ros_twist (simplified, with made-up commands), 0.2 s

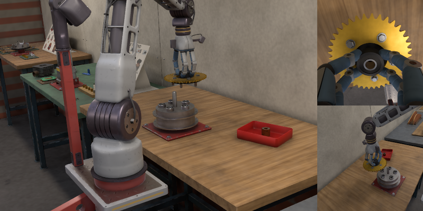R 730 247 1046, 0 0 -100, -17 -98 0, 29, tips 19 -22 145, 18 23 146, -18 21 145, -18 -22 146. Camera -155 -1087 1398, 47 83 -29, 86 -51 -6

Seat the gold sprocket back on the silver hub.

twist: {linear: {x: -0.192, y: -0.101, z: 0.045}, angular: {x: 0.01, y: -0.02, z: -0.05}}
gripper: {position: 0.014}
thumb: {thumb_x: 0.000, thumb_y: 0.000, thumb_z: 0.000}
index: {index_x: 0.000, index_y: 0.000, index_z: 0.000}
middle: {middle_x: 0.000, middle_y: 0.000, middle_z: 0.000}
ring: {ring_x: 0.000, ring_y: 0.000, ring_z: 0.000}
